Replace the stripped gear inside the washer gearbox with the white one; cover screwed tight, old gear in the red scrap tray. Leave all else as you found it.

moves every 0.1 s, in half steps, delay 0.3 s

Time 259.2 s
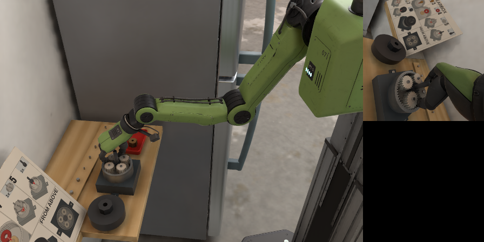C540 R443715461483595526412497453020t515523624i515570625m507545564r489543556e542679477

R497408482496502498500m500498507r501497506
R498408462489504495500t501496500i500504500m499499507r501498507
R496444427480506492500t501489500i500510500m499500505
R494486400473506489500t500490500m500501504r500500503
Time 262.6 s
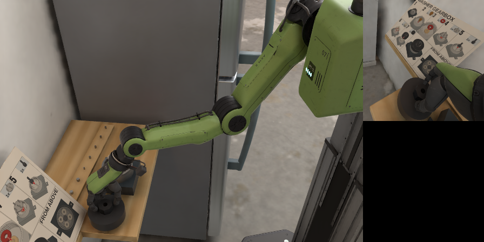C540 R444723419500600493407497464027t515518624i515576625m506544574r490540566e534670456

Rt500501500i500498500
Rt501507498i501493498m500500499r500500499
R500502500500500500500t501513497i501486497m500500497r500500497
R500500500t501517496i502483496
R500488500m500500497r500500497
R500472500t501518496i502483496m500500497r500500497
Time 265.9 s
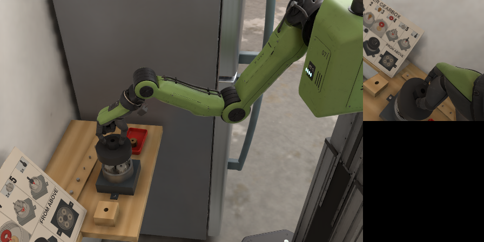C540 R447697457497600493400497499020t515523624i515571625m506545563r489543556e539677477

R500514500
hold
R500502500
hold
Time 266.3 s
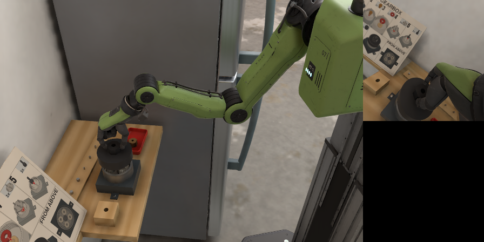C540 R447701456497600493400497499020t515523624i515571625m506545563r489543556e540678477

hold
R502510499500498500500
R502522499
R503534501498502501500
R500534500494508502500
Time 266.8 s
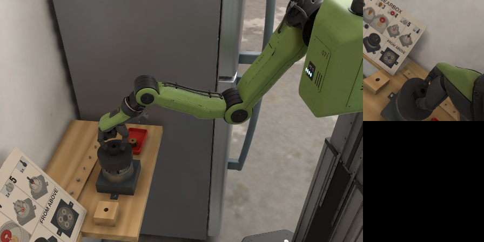C540 R447701456497600493400497499020t515523624i515571625m506545563r489543556e540678477

R499524503486520500500
R501510504478528503500
R501500504478528503500
R502500503482522503500
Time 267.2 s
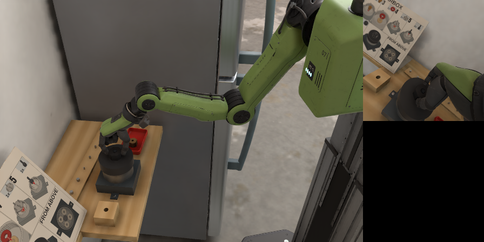C540 R447708456497599488400497505020t514523624i515571625m506545563r489543556e543679477

R499500503491512501500
hold
R500500500
hold
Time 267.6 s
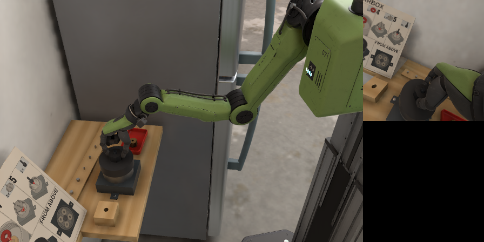C540 R448708456493597477402497521020t514523624i515571625m506545563r489543556e545680479

Rt502513497i501487497
Rt501505499i501496499
Rt500499500i500501500
Rt500498500i500502500
Rt500497500i500503500
Rt500497500i500504500
Rt500497500i500503500
Rm500499504r500499504
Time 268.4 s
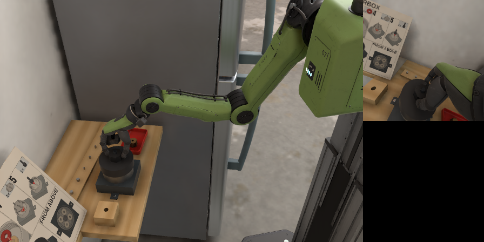C540 R448708457492597477402497521024t514520624i515573625m506545563r489543556e545680479

Rt501496500i500503500m500498507r500499505
R501500497505492497500t501490500i500510500m500498507r500499506
R501498494513484494500m500500506r501499505
R499496491520474491500m500501505r501499505
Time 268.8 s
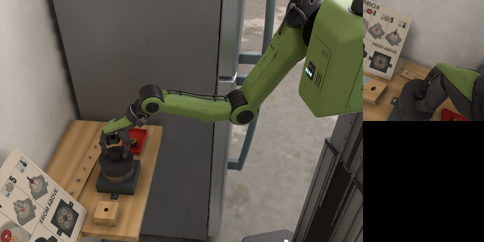C540 R448708457492597477402497521028t514517624i515576625m506544565r489542558e545680479

R499498491524468488500
R498496490524466486500r500499502
R499496491524464486500
R499498491523464487500
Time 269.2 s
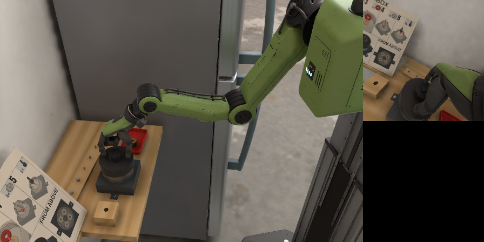C540 R448708456501599489400501505042t515508624i515586625m506543573r490541565e541678477

R499502491519466489500
R498506494512478492500
R499510498507488495500
R497508507503498498500
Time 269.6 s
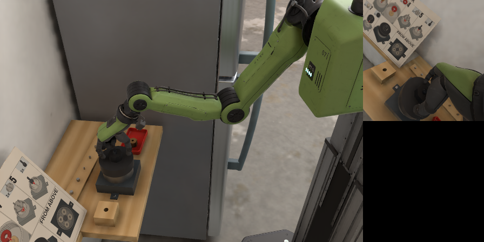C540 R448708455509599505402510483043t515507624i515586625m506544574r490540566e535674473

R497506514502506499500
R498508528499512498500
R504508541499516498500i499501500
R521508551501520497500
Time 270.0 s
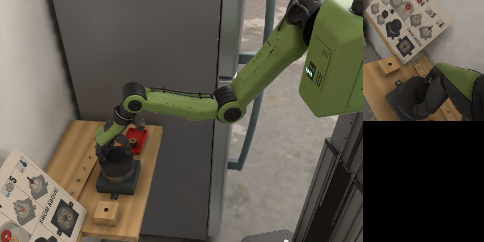C540 R447708455511599510404513477042t515507624i515586625m506544574r490540566e534673473

R538508551501520497500
R556508539501514497500
R567508519i500498500
R568508497501498497500i501496500
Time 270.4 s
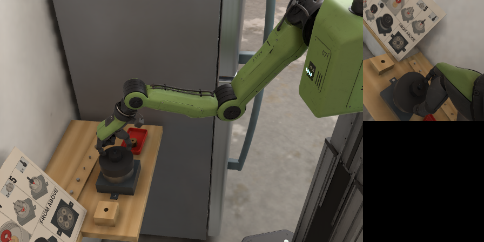C540 R450708464512599508401513489044t515507624i514589625m506544574r490540566e537676479

R562508477501488497500
R545508456501480497500i502496501
R527506445501474497500i502497501
R501508438501474497500
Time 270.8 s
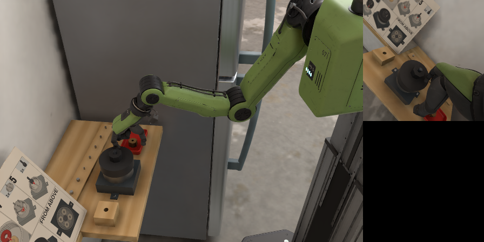C540 R461709466512599508401513489044t515507624i513588625m506544574r490540566e547682481

R479508442501476497500
R455508453501484497500i502500500
R442508469
R437508490501502497500i501503500
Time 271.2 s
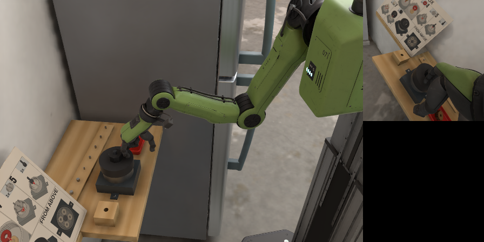C540 R465709455510599511405512472042t515507624i515584625m506544574r490540566e548682473

R439508511499510498500
R448508534499518498500i500506500
R464508549499524498500
R489508561499524498500i499506500
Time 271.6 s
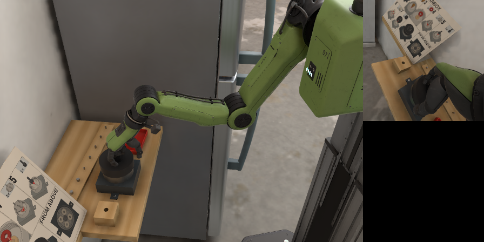C540 R452709451510599511406513470040t515508624i516582625m506544574r490540566e537676471

R512508562500524500500i499506500
R536508555502520499500
R553508541501516497500
R564510522
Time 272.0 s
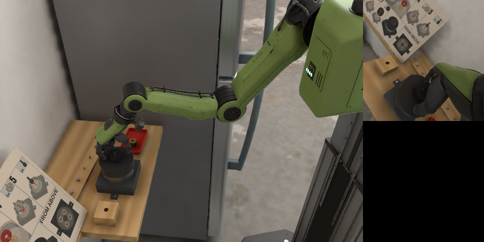C540 R448709460512599509402513483042t515508624i516586625m506544574r490540566e535675477

R567510502501500497500i500498501
R563508478501488497500i500495501
R551508457501480497500i501493501
R527508445499474496500i502493501
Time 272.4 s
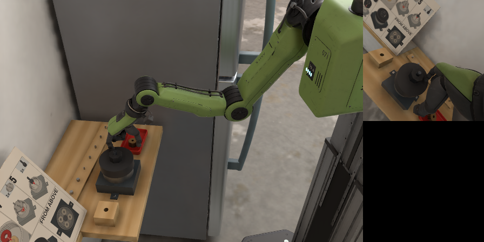C540 R458709466512599508401512491046t515507624i514593625m506544574r490540566e545681482

R504508439499474496500
R477508443499476496500i502496500
R459510451501482497500i502497500
R444510468
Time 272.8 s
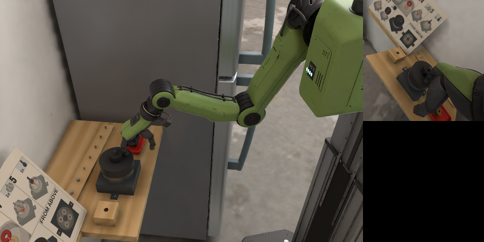C540 R466709459510599510403512477043t515507624i514587626m506544574r490540566e550683476

R436508486501500497500i502500500
R438508509501510497500i502503500
R447508529499518498500i501505500
R465508541499520498500i501507500
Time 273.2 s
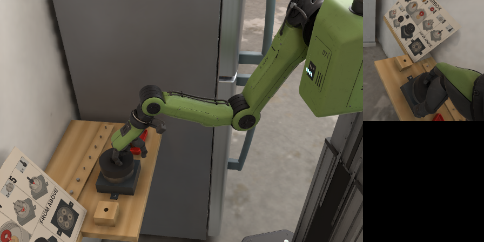C540 R457710451509599511406513468040t515507624i515581625m506544574r490540566e540677471

R482508544499518498500i500508500
R493508536500514500500
R499506530500512500500i498507500
R501500519
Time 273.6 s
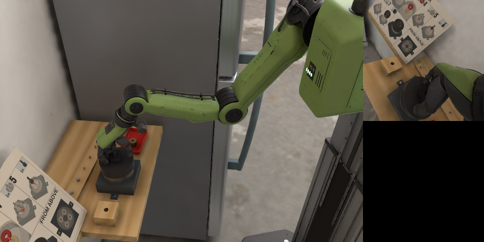C540 R447710456511599509403513479041t515508624i517583625m506544574r490540566e534674474

R501494509498504501500
R501486494494506512500i498501500
R503480483488510521500i499498500
R506484484488508521500i500497500
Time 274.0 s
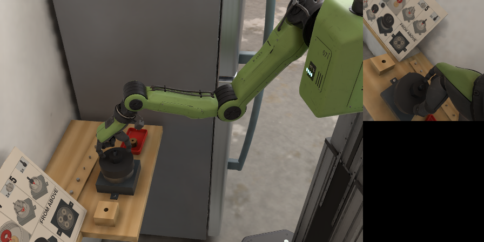C540 R447709460511599509402513483044t515507624i516589625m506544574r490540566e535674476

R504490488491506516500i500497500
R501496494
R501500497497502502500i500499500
hold
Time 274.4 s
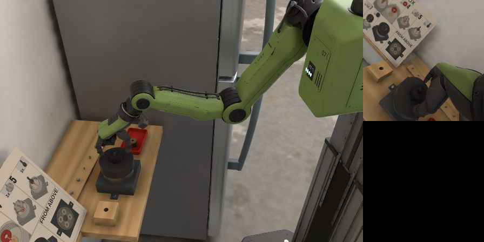C540 R448706457498600501401498489043t515507624i515587625m506544574r490540566e540678476

hold
hold
hold
hold
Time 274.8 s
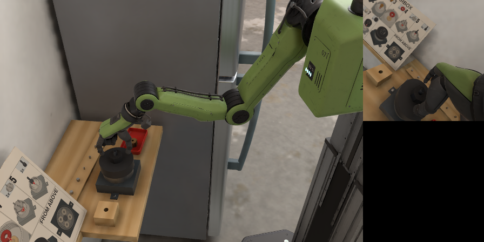C540 R448706457497600499401497490043t515507624i515586625m506544574r490540566e541678476

R499508498508488502500t500505500i500494500
R499516496517476503500
R499520496518474505500i500494500
R501516497515478504500t500504500i500495500
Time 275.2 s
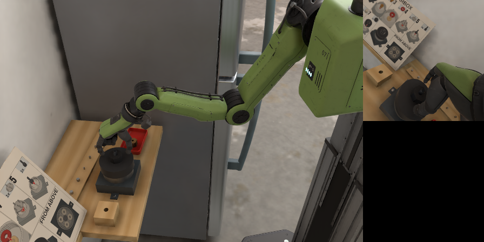C540 R447706456497600501401497487041t515508624i515585625m506544574r490540566e541678476

R502510499508486502500
Rt500504500
Ri500496500
R500500500500500500500t501508499i501491499m500500498r500501498
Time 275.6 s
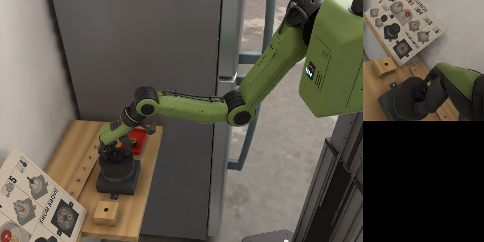C540 R447710456493599511404497471032t515514624i515578625m506544574r490540566e542679475

Rt500504500i500495500m500500501r500500501
Rt500504500i500496500m500500501r500500501
Rt500502501i500502501
Rt500503500i500502500
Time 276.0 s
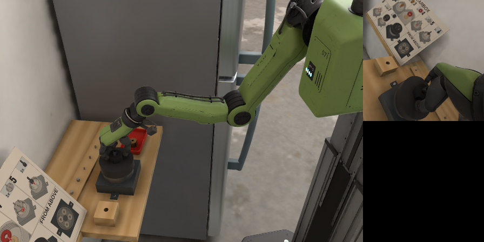C540 R447710456494599511404497471023t515520624i515572625m506543573r490541565e542679475

Ri500495499
Rt501511498i501486497m500500497r500500498
Rt501519496i502479495r500500497
Rt502520495i503480495m500500497
R500500500494508499500t502522494i503479494m500500497r500500497
R499500503489518498500m500500497r500500497
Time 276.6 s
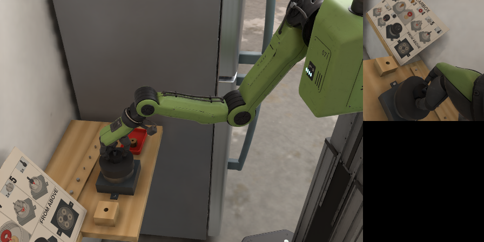C540 R447710456494599511404497471020t515522624i515570625m506543572r490540564e542679475

R499500503482526498500m500500497
R499500503479530498500m500500497r500500497
R499500506477532499500
R500500507476534500500t507521494m500500497r500501497
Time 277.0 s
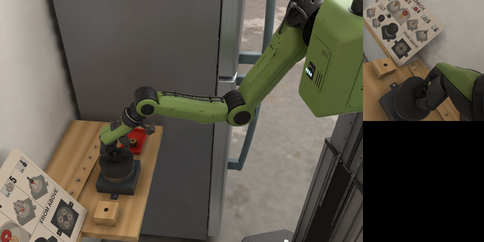C540 R447710456496600502401496484020t512523624i516570625m506544568r490540561e542679476

R500500507476534500500
R500500507475532503500t508521495m500500497r500501498
R502500506476532504500
R503500508475532505500t510521495m500501498r500501499
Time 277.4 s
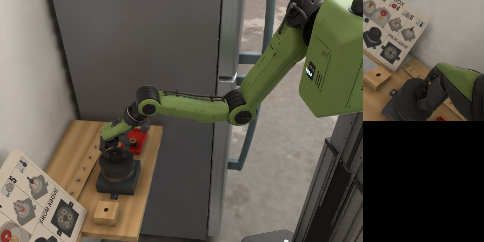C540 R447710456496599488400496505019t511523624i517570625m506544565r490541558e543680477

R503502508473532507500t512522495
R503502508474530508500
R503502508477524506500
R502502506483518504500t513521495i501479494r500501499
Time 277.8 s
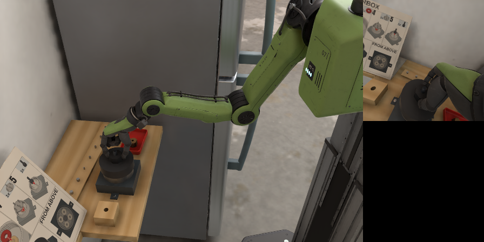C540 R447710456489595472404496527020t510523624i517570625m506544563r490542556e547681479

hold
hold
R499500506498504501500t515521495
hold
